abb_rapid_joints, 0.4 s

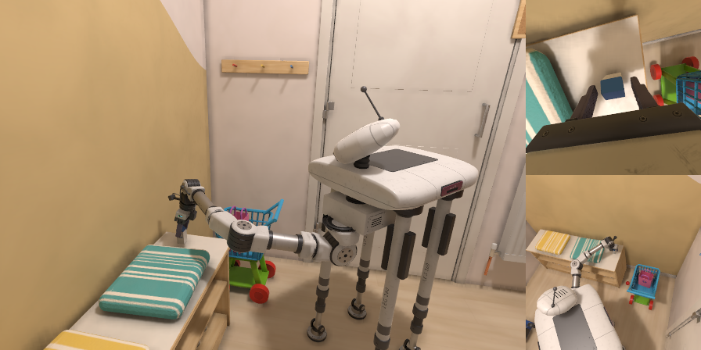R joints 19 101 83 69 93 89 -44, 643 -543 559, 18 -18 -97, -70 -71 0, 60. Torso joints 154. Camera 1020 661 1259, -52 -78 -33, -84 55 2
MoveAbsJ [19.2,100.8,83.2,68.5,92.7,89.2,-43.7], vmax, fine, tool0;
g_MoveTo 59.8;
Set_torso [153.7];

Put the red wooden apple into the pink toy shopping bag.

MoveAbsJ [19.3,102.2,82.4,68.2,91.7,90.4,-43.6], vmax, fine, tool0;
